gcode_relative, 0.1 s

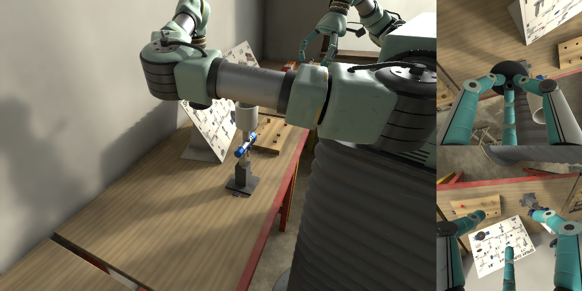R 361 -232 384, 9 37 -92, 25 89 38, 87, tips 0 -52 146, 44 26 147, -44 26 147. L 556 145 333, 1 0 -100, 43 -90 0, 17, tips 0 16 146, 14 -8 146, -14 -9 146. Base. Camera 4 616 644, 59 -57 -57, -72 -69 -6

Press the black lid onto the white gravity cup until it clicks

T1 G91 G1 X0.0 Y0.0 Z0.0 A0.0 B0.0 C0.0 S87.4
T2 G91 G1 X-21.0 Y-16.3 Z7.2 A0.0 B0.0 C-1.4 S2.0
